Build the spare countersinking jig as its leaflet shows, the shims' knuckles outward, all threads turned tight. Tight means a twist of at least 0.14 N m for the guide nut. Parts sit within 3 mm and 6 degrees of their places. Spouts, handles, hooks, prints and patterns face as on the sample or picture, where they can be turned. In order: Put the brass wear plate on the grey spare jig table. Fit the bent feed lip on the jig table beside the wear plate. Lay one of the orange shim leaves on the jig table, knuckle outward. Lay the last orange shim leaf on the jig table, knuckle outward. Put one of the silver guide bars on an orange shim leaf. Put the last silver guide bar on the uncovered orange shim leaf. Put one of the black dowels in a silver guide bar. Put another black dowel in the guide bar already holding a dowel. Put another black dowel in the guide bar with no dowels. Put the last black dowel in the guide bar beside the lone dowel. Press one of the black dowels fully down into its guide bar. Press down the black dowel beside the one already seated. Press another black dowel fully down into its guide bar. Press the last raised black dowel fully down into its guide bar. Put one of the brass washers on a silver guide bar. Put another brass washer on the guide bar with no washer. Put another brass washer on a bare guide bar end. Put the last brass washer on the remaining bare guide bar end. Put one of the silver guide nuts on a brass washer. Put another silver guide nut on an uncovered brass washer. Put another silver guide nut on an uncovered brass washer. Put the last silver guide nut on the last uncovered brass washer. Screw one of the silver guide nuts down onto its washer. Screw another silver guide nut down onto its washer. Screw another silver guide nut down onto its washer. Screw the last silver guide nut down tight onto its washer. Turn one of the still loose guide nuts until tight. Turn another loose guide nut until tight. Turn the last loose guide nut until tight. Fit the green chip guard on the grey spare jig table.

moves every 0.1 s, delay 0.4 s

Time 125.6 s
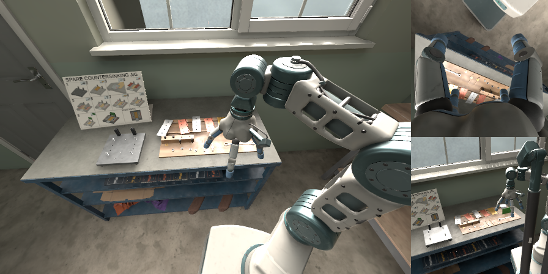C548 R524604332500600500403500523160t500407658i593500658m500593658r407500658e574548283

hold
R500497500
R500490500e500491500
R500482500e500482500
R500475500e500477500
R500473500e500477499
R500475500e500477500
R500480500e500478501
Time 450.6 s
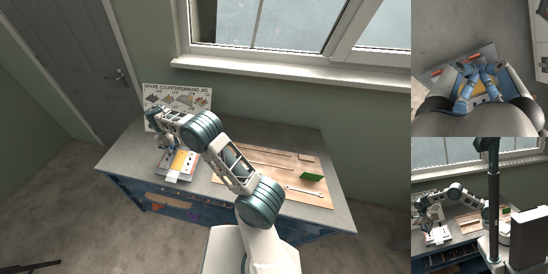C547 R452666381506599510600494495005t500488658i512500657m500512657r488500657e497578328

hold
hold
R501495500
R502487500i498500499
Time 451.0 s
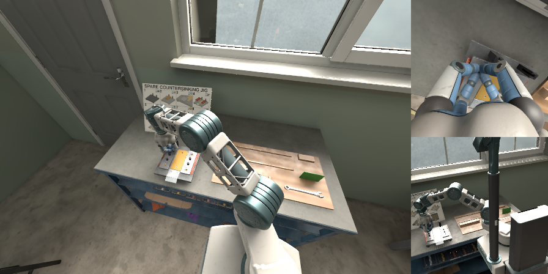C547 R452666381507599510580501440005t500488657i511500657m500512657r488500658e496577328

R508481499t500501500i499500500m500499500r502500499
R513481496500498500500i501500500m500500499r500500499
R513487496499483499500t500501500
R510493497498467497500t500500499
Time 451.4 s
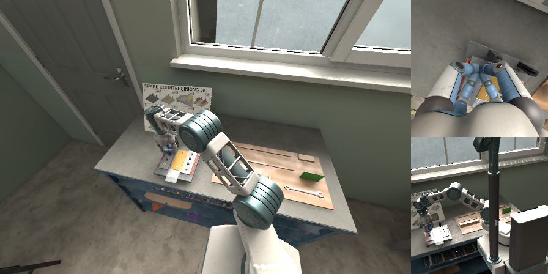C548 R452665381507599510579500439005t500488657i511500657m500512658r488500658e496577328

R507497498497456496500
R507498499497451495500m500499500r501500500
R507499499497448495500t500501500e509500500
R506499498497448495500
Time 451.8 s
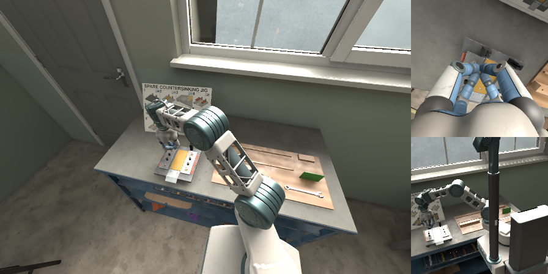C548 R457658380506599510588499453006t500488658i512500658m500513658r487500657e502571325

R506499498497448495500
R505499498497448495500
R505499499497448495500
R506500499497448495500
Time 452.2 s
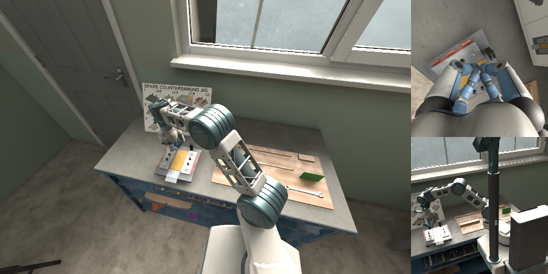C548 R459658379506599511599493513007t500487657i512500658m500513658r487500658e505570325

R506500499498447495500
R505499498498447495500
R505499498498448495500
R505500499498448495500
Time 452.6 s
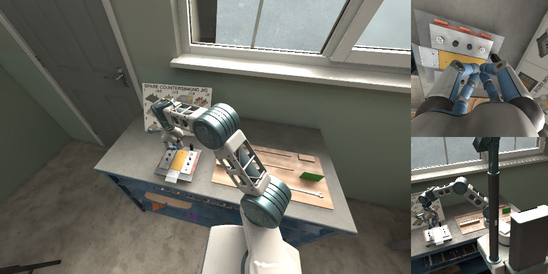C548 R462657379505599511561488578006t500487658i513500658m500513658r487500658e507569324

R505500499498448494500
R505500498498448494500
R505500498498448494500
R506500499498448495500
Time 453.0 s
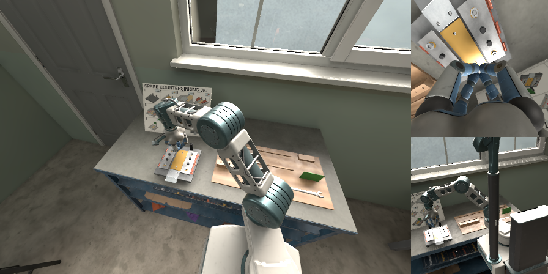C548 R464657378504599511489489599006t500487658i513500658m500513658r487500658e510568324

R505500498498448495500
R505500498499448495500
R506500499499448494500
R506500499499448494500e508502499
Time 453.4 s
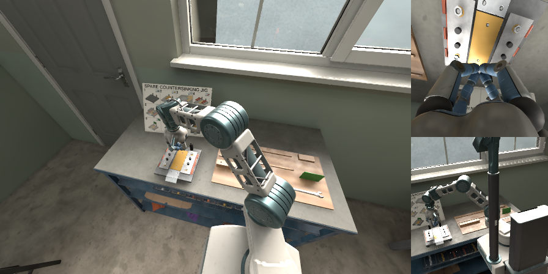C548 R466657377503599511417496556006t500487658i513500658m500513658r487500658e513567323

R505500498499448494500
R507500498499448494500
R506500498499447495500
R506501498499448495500
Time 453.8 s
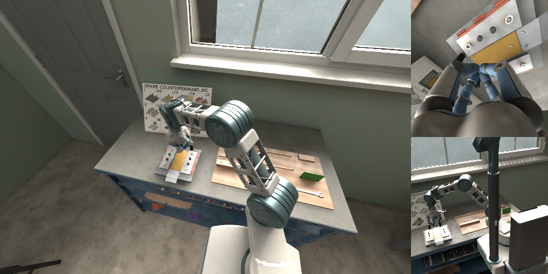C548 R468657377502599512400503492006t500487658i513500658m500513658r487500658e515566323

R508501498500450495500
R509501498500455495500
R514502496500472497500
R519504495500490499500
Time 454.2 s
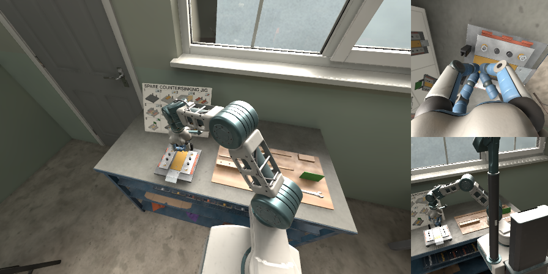C548 R471657376501599512435510425006t500487658i513500658m500513658r487500658e518566322

R519508495
R515510496
R508507498
hold
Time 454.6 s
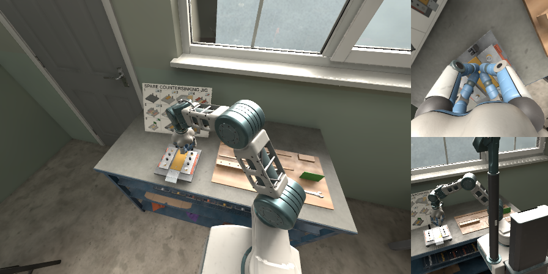C548 R476658375501599512491512401006t500487658i513500658m500513658r487500658e524564321

hold
R500500500
hold
hold
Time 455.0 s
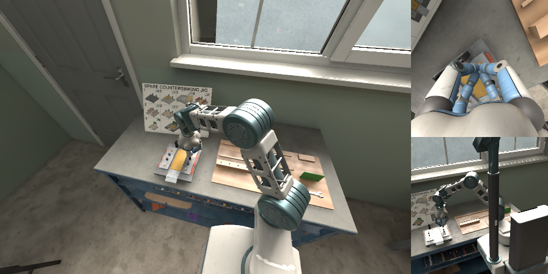C548 R481661373501599512491512401006t500487658i513500658m500513658r487500658e526563320

hold
R500501500500493499500
R500503500500485498500
R500503501500482498500
R500502501500482498500
R500502500500482498500
R500503500500482498500
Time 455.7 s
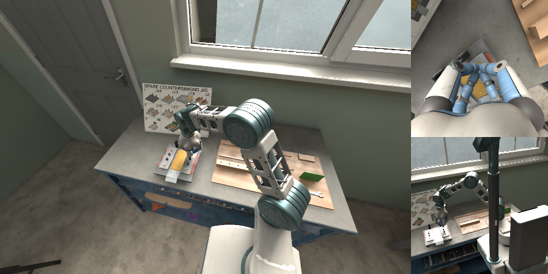C548 R481661373501599512494512401006t500487658i513500658m500513658r487500658e526563320

R501503500500482497500
R501503501500484498500
R500506501500489499500
R500508501500494499500
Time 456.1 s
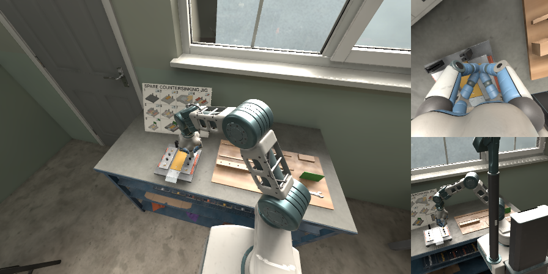C548 R481663373501599512524512404006t500487658i513500658m500513658r487500658e526564321

hold
hold
hold
R500503501500523503500m500498499
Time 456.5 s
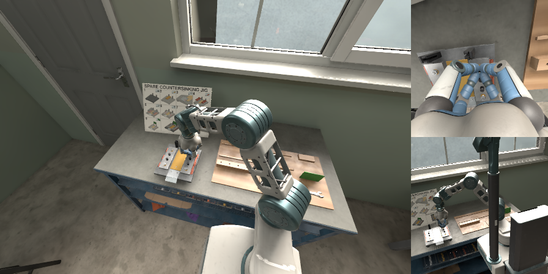C548 R481664374501599512543511410006t500487658i513500658m500513658r487500658e525565321

R500504501500546506500
R500503501500556507500i498500500
R500503500500556507500i498500499
R500503500500556506500m500497499e500501500
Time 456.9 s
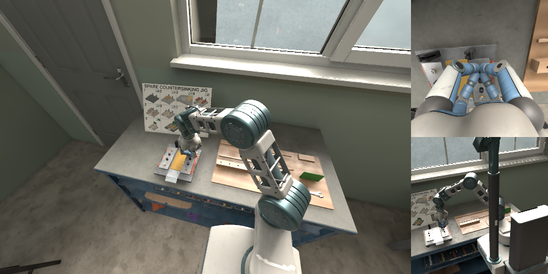C547 R481665374501599512545511411007t500487658i513500658m500513658r487500658e525565322

R500503500500557506500r502500499
R500503500501557507500m500496499
R500503500501557507500
R500503500500557507500t500502499
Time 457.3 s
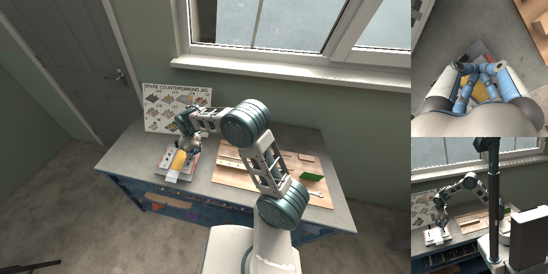C547 R481665374500599512465511407007t500487658i513500658m500513658r487500658e524564322

R500503501500557507500i498500499m500496498
R500503501500556507500
R500503500500556507500
R500503500500557507500m500496498r503500499
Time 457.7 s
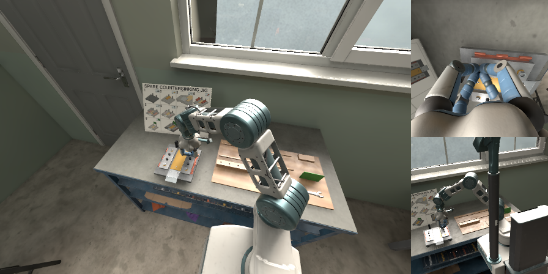C547 R481665374501599513407505463007t500487658i513500658m500513658r487500658e524564322

R500503501500557507500i497500500e501502501
R500503501500557507500
R500503500500556507500t500503499i497500499
R500504500500556507500m500496498
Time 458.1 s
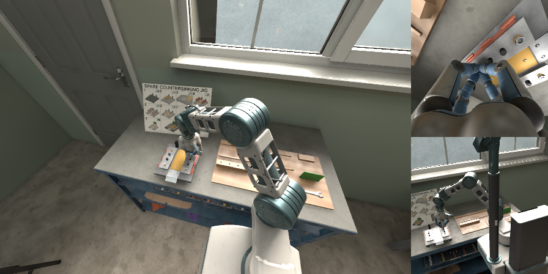C547 R481665374501599512405497532006t500487657i513500657m500513658r487500658e523563322

R500503501501557507500r503500498
R500503501501557506500
R500504501500557506500
R500504501500557507500m500496498
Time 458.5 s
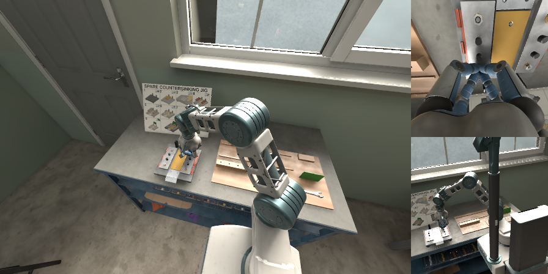C547 R481665374500599512459489591006t500487657i513500658m500512658r488500658e523563322

R500503500501557507500
R500503500501556507500i497500498
R500503501501556507500r503500499
R500503501500557507500
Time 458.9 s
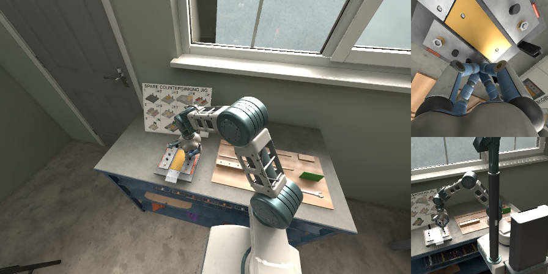C547 R481665374501599512549489587005t500488657i512500658m500512657r488500657e522562322

R500504500500557507500i498500499e499501501
R500504500501557507500i499500500e499501501
R501503501501553506500t500502500
R500503501500534504500
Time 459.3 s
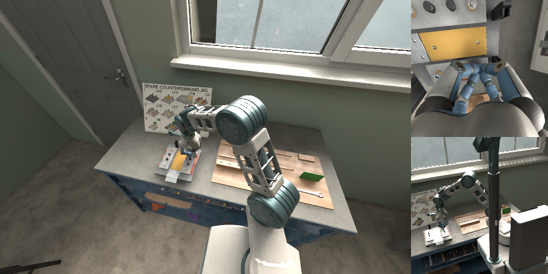C547 R481665374501599512594495534005t500488657i512500657m500512657r488500657e521561322

Ri499500500
R501503501500503500500
Rt500502499m500496499
Rr504500499
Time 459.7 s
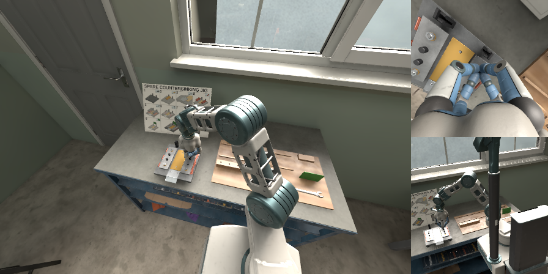C547 R481665374501599512587505451005t500488658i513500658m500512657r488500657e521561322

R500500500i498500499
R500497500500497500500m500497499
R500497500500478497500
R501498500500458495500t500500499i499500499m500498499r501500499
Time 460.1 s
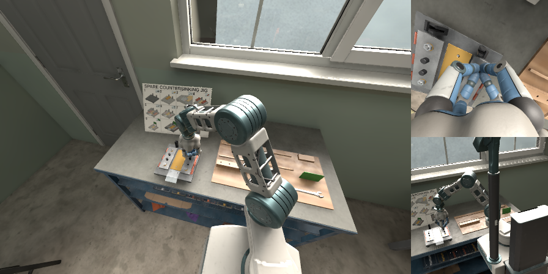C547 R481665374501599512584506446004t500488658i513500658m500512657r488500657e521561322

R500499500499447494500m500500499r500500499
R500500500499444493500m500501500
R500500500500444493500i499500500
R500500499500445493500r501500500
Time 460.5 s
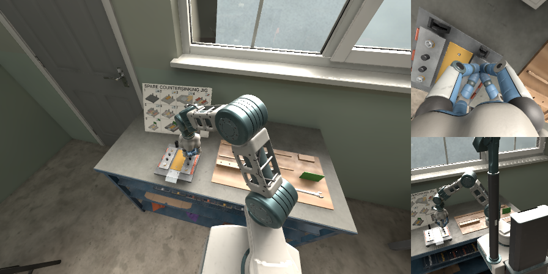C548 R481664374501599512594503466004t500488658i513500658m500512658r488500658e521561321

R500500500499445493500
R500500500499444493500
R500500500499444494500m500499500
R501500500499445494500
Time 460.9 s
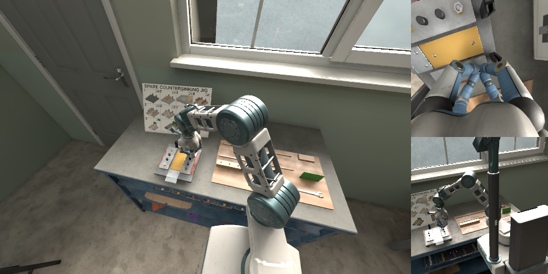C548 R481664374501599512589494544006t500488657i513500658m500513658r487500657e522561321

R500500500499445493500
R499500500500444493500
R500500500500444493500
R501500500500445493500e503504500
